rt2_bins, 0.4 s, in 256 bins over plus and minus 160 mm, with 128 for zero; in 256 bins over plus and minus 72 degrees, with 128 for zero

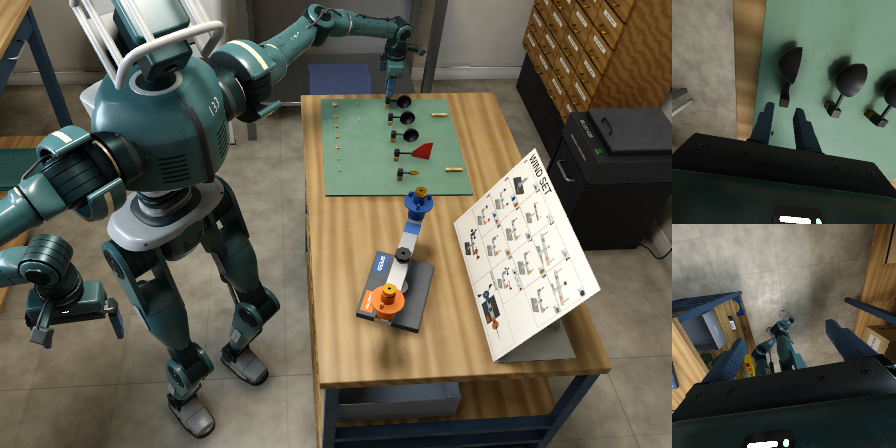R 257 -387 265, 0 -1 -100, -62 -78 1, 110. L 54 798 79, -3 -3 -100, 68 -73 0, 28. Base. Camera 931 -548 1182, -42 53 -74, 76 65 4

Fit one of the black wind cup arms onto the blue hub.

0 128 128 128 128 128 128 0 130 129 104 128 128 128 190 128 128 128
